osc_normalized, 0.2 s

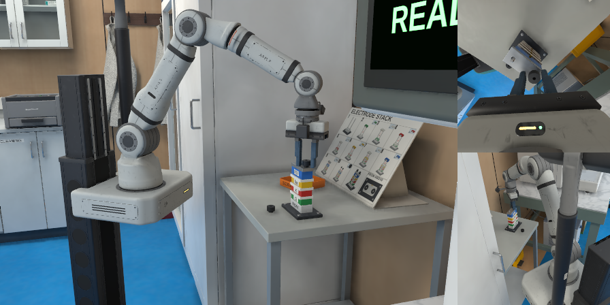R 612 0 159, 0 0 -100, 98 -19 0, 32. Base. Camera 776 -1106 430, -33 92 -21, 94 34 -2

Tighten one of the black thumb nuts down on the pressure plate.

[0.003, 0.004, -0.002, -0.006, -0.004, 0.660, 0.42, 0.000, 0.000, 0.000]
